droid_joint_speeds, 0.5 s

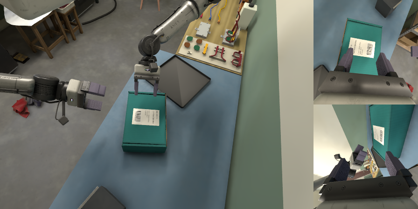R joints -49 25 -44 102 32 30 -135, 27 -54 206, 77 56 -31, -25 -18 -95, 94. L joints 19 45 -112 117 -46 -46 -101, 129 84 188, 42 -61 -67, -81 -58 3, 62. Torso joints 683. Base. Camera 358 -227 723, -26 46 -85, 80 59 8

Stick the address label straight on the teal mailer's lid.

[0.00, 0.00, 0.00, 0.00, 0.00, 0.00, 0.00, 0.00, -0.01, 0.19, -0.03, 0.19, -0.06, 0.00, -0.02, 0.00, 0.000, 0.000, 0.000, 0.000]
